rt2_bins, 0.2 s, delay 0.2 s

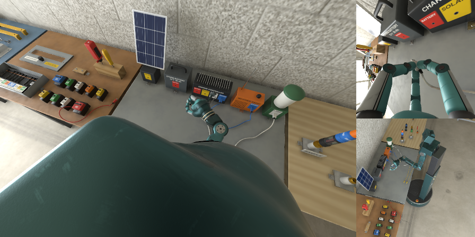R 421 258 94, 24 77 -59, -18 -56 -81, 4, tips 0 -8 150, 10 6 150, -10 6 151. Base. Head 41 64. Camera 76 41 720, 33 29 -90, 66 -75 0

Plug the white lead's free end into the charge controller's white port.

0 139 121 128 128 128 124 236 128 128 128 128 128 128 128 128 128 121 128 133 128 128
